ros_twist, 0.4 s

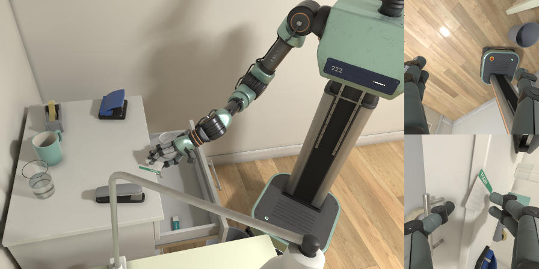R 581 -486 269, 63 -56 -54, 51 -23 83, 51, tips 0 -35 145, 12 34 147, -12 34 146. L 411 362 456, 0 0 -100, 0 -100 0, 126, tips 0 75 145, 12 -74 147, -12 -74 147. Camera 1203 1 1155, -65 -33 -69, -52 85 7

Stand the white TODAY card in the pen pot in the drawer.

right_twist: {linear: {x: 0.022, y: 0.032, z: 0.004}, angular: {x: -0.36, y: -0.41, z: -0.69}}
right_gripper: {position: 0.037}
right_thumb: {thumb_x: 0.000, thumb_y: 0.020, thumb_z: 0.000}
right_index: {index_x: 0.000, index_y: -0.018, index_z: 0.000}
right_middle: {middle_x: 0.000, middle_y: -0.019, middle_z: 0.000}
left_twist: {linear: {x: 0.000, y: 0.001, z: 0.000}, angular: {x: 0.00, y: 0.00, z: 0.00}}
left_gripper: {position: 0.126}
left_thumb: {thumb_x: 0.000, thumb_y: 0.000, thumb_z: 0.000}
left_index: {index_x: 0.000, index_y: 0.000, index_z: 0.000}
left_middle: {middle_x: 0.000, middle_y: 0.000, middle_z: 0.000}
